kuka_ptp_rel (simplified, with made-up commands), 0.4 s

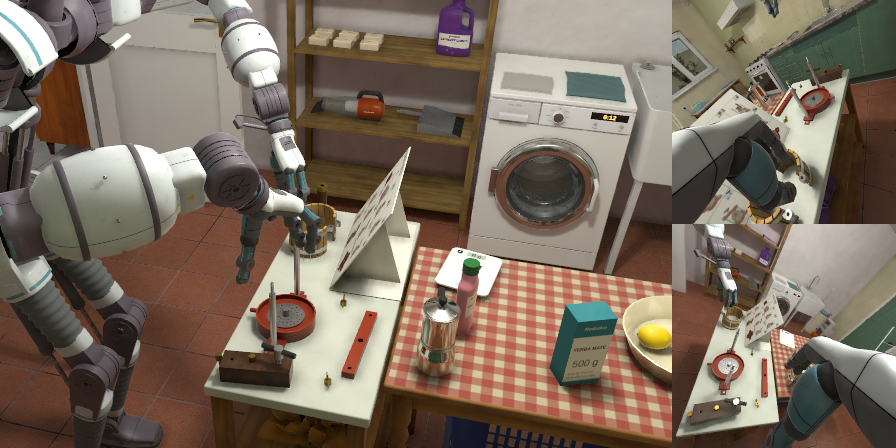R joints 79 77 -60 115 98 -59 -22, 598 -334 372, -2 0 -100, 57 82 -1, 119, tips 21 -14 152, 30 130 154, 6 130 154. L joints 105 74 -124 124 54 -21 17, 503 259 144, 3 -3 -100, -64 77 -4, 31, tips 21 -32 153, 30 -84 154, 5 -84 154. Torso joints 513. Base. Camera 816 -1285 1061, -10 84 -54, 99 13 2

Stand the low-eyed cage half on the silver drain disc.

R: PTP_REL {A1 0.03, A2 0.07, A3 0.05, A4 0.02, A5 0.07, A6 0.00, A7 -0.05}
L: PTP_REL {A1 -2.25, A2 0.56, A3 1.95, A4 -8.53, A5 21.58, A6 3.03, A7 -23.61}
L: GRIP(30.9)
